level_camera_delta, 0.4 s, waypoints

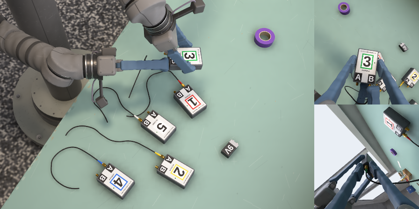R 18 915 554, 99 8 8, -11 86 50, 15. L 78 907 575, 42 90 3, 7 0 -100, 53. Camera 1081, 0 90 44, 100 -1 0

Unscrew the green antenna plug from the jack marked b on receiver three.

R500500500500500500485 L500500500500500500490
